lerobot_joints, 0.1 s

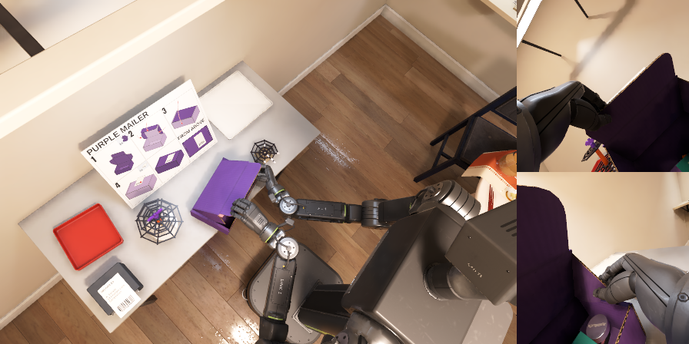R joints 4 7 -35 79 -81 -49 169, 544 -103 113, 89 33 -33, 40 -90 16, 0, tips 13 32 105, 18 43 105, 5 41 103, -10 39 101, -22 42 91. L joints 8 24 -57 115 -64 -61 77, 477 55 233, 78 4 -62, -62 4 -78, 0, tips 13 -35 104, 18 -47 105, 4 -44 105, -10 -42 102, -23 -43 92. Torso joints 879. Base. Camera 383 293 1194, 11 -35 -93, -76 -64 15
{"right_j1.pos": 3.5, "right_j2.pos": 6.6, "right_j3.pos": -35.5, "right_j4.pos": 78.6, "right_j5.pos": -80.5, "right_j6.pos": -49.5, "right_j7.pos": 168.7, "right_grip.pos": 0, "right_thumb_x.pos": 12.9, "right_thumb_y.pos": 31.9, "right_thumb_z.pos": 104.8, "right_index_x.pos": 18.4, "right_index_y.pos": 43.5, "right_index_z.pos": 105.0, "right_middle_x.pos": 4.5, "right_middle_y.pos": 40.8, "right_middle_z.pos": 103.4, "right_ring_x.pos": -9.9, "right_ring_y.pos": 39.0, "right_ring_z.pos": 100.6, "right_little_x.pos": -22.3, "right_little_y.pos": 41.7, "right_little_z.pos": 91.0, "left_j1.pos": 7.9, "left_j2.pos": 24.2, "left_j3.pos": -56.5, "left_j4.pos": 114.9, "left_j5.pos": -64.1, "left_j6.pos": -61.4, "left_j7.pos": 76.7, "left_grip.pos": 0, "left_thumb_x.pos": 13.4, "left_thumb_y.pos": -35.3, "left_thumb_z.pos": 103.8, "left_index_x.pos": 17.9, "left_index_y.pos": -47.0, "left_index_z.pos": 105.0, "left_middle_x.pos": 3.7, "left_middle_y.pos": -44.2, "left_middle_z.pos": 105.2, "left_ring_x.pos": -10.3, "left_ring_y.pos": -42.0, "left_ring_z.pos": 102.0, "left_little_x.pos": -23.4, "left_little_y.pos": -43.0, "left_little_z.pos": 91.9, "t1.pos": 878.7, "forward.pos": 0.0, "left.pos": 0.0, "turn_left.pos": 0.0}

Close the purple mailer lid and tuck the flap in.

{"right_j1.pos": 4.0, "right_j2.pos": 5.7, "right_j3.pos": -34.9, "right_j4.pos": 77.4, "right_j5.pos": -80.8, "right_j6.pos": -50.8, "right_j7.pos": 169.0, "right_grip.pos": 0, "right_thumb_x.pos": 9.9, "right_thumb_y.pos": 49.9, "right_thumb_z.pos": 96.8, "right_index_x.pos": 16.4, "right_index_y.pos": 34.5, "right_index_z.pos": 101.0, "right_middle_x.pos": 4.5, "right_middle_y.pos": 31.8, "right_middle_z.pos": 96.4, "right_ring_x.pos": -9.9, "right_ring_y.pos": 39.1, "right_ring_z.pos": 100.6, "right_little_x.pos": -22.6, "right_little_y.pos": 41.7, "right_little_z.pos": 91.1, "left_j1.pos": 10.5, "left_j2.pos": 25.2, "left_j3.pos": -56.7, "left_j4.pos": 113.4, "left_j5.pos": -61.5, "left_j6.pos": -59.1, "left_j7.pos": 77.6, "left_grip.pos": 0, "left_thumb_x.pos": 15.0, "left_thumb_y.pos": -52.9, "left_thumb_z.pos": 95.9, "left_index_x.pos": 17.2, "left_index_y.pos": -38.5, "left_index_z.pos": 101.8, "left_middle_x.pos": 3.7, "left_middle_y.pos": -38.3, "left_middle_z.pos": 102.2, "left_ring_x.pos": -9.6, "left_ring_y.pos": -39.3, "left_ring_z.pos": 100.8, "left_little_x.pos": -23.4, "left_little_y.pos": -43.4, "left_little_z.pos": 91.9, "t1.pos": 878.5, "forward.pos": 0.2, "left.pos": -0.1, "turn_left.pos": 0.0}
